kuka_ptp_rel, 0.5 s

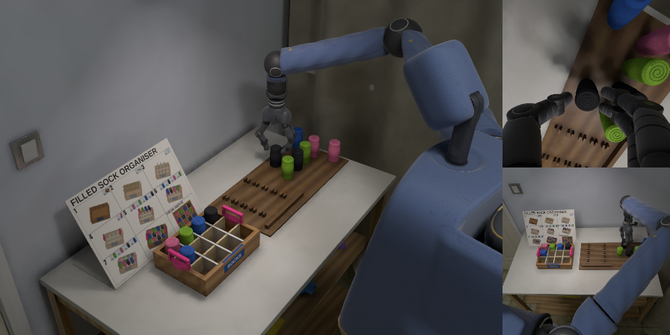R joints 107 34 -126 77 -68 20 -82, 914 -352 875, -1 0 -100, -83 -56 1, 47, tips 0 -35 176, 15 34 178, -15 34 178. Torso joints 647. Base. Camera -331 873 1960, 62 -55 -56, -66 -75 0

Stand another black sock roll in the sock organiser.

PTP_REL {A1 -0.15, A2 -0.02, A3 -0.01, A4 -0.04, A5 0.12, A6 -0.07, A7 0.02}
GRIP(37.6)
SET_thumb({thumb_x 0.0, thumb_y 1.4, thumb_z 0.1})
SET_index({index_x 0.0, index_y -1.2, index_z 0.0})
SET_middle({middle_x 0.0, middle_y -6.6, middle_z 0.0})
